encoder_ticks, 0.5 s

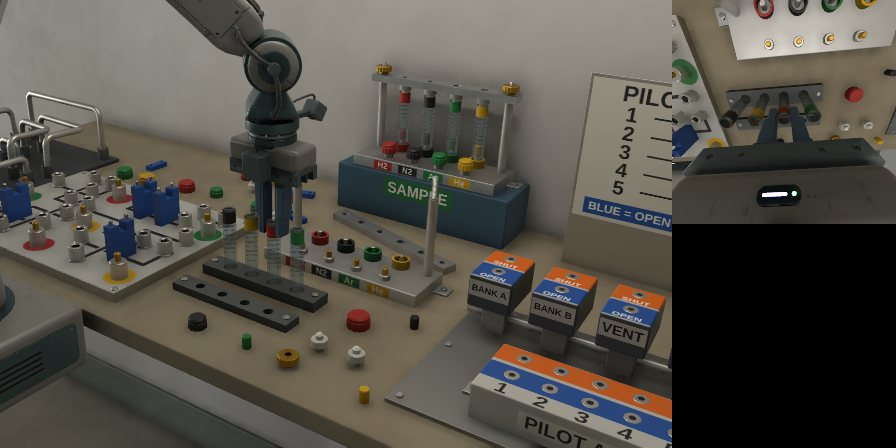R joints 23 17 -20 118 9 46 -48, 384 -272 954, 1 0 -100, 1 -100 0, 18. Torso joints 490. Base. Camera -357 -849 1369, 77 49 -40, 55 -83 3
2308,2246,1820,3387,2145,2571,1497,18,490,0,0,2048

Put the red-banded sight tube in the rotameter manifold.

2280,2223,1822,3296,2123,2681,1550,11,490,0,0,2048
